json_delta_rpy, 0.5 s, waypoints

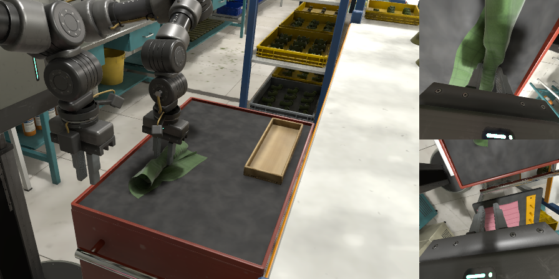R 451 -114 143, 1 0 -100, 100 4 1, 20. L 452 167 26, -8 1 -100, -100 -5 8, 29. Base. Camera 905 -576 596, -34 79 -51, 90 42 5

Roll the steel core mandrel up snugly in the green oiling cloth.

{"right": {"position": {"x": 0.5, "y": -1.0, "z": 0.0}, "rotation": {"roll": 0.1, "pitch": 0.0, "yaw": 0.0}}, "left": {"position": {"x": 0.9, "y": -2.3, "z": 1.1}, "rotation": {"roll": -2.2, "pitch": 33.2, "yaw": -0.7}, "grip": 0.40}, "base": {"forward": -0.1, "left": 0.0, "turn_left": 0.0}}
